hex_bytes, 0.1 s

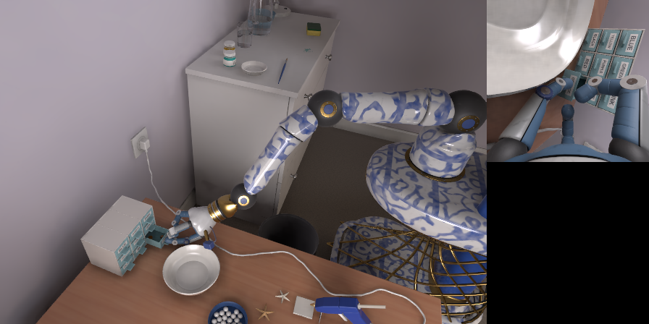R -183 814 606, -84 50 -23, -55 -76 36, 10, tips 0 1 146, 16 10 108, -17 10 108. Camera 838, 2 65 76, 100 -4 0

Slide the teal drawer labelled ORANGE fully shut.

7E383A835800800800EB0800800800800800800800800800
